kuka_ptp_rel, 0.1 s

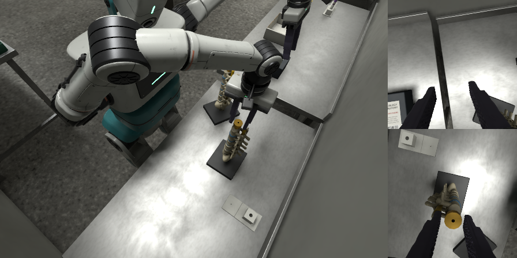R joints 141 -8 -129 80 -26 70 141, 418 53 314, 0 0 -100, -100 -9 0, 38. L joints 142 76 -114 104 101 -100 27, 425 420 365, 25 0 -97, 0 -100 0, 56. Torso joints 343. Base. Camera 495 -337 873, -28 43 -86, 82 58 2

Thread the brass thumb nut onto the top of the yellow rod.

R: PTP_REL {A1 -0.20, A2 0.24, A3 0.51, A4 0.20, A5 -0.67, A6 0.00, A7 -1.68}
R: GRIP(43.3)
